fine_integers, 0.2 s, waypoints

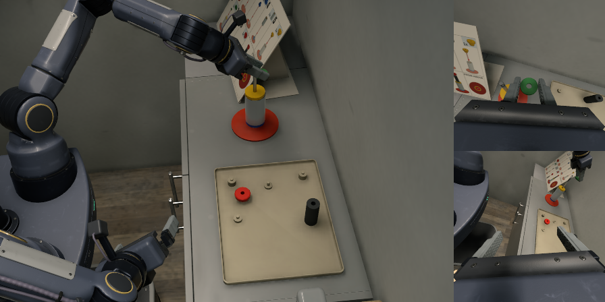R 347 -192 272, 16 81 -57, 89 13 43, 110. L 630 259 260, 72 15 -68, 20 -98 0, 35. Base. Camera 478 -696 1074, 4 65 -76, 99 -11 -4
34686,-19214,27160,-14170,-20518,-12014,11000,63045,25886,26013,-27897,-2869,-12255,3500,0,0,0

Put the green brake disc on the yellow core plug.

34684,-19233,27149,-14170,-20530,-12026,11000,63091,26194,26008,-27863,-3003,-12224,2110,5,-2,-1
